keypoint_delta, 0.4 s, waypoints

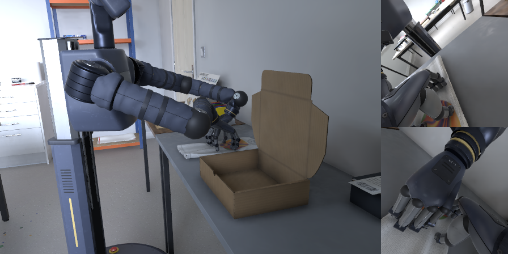R 135 412 1216, 0 100 0, 96 0 28, 53, tips 15 13 125, 21 81 125, 4 81 125, -12 79 122, -28 81 109. L 109 414 1305, 0 100 1, 96 0 28, 53, tips 15 -14 124, 21 -81 125, 4 -81 125, -13 -80 122, -27 -82 109. Base. Camera 433, -1 25 97, 100 4 0

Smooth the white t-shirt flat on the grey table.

R500504500528499508472500492t501518498i500488499m500491499r500491500l500491500 L500503500477501493523501507t501484498i500509499m500507499r500508500l500508500 B500500500
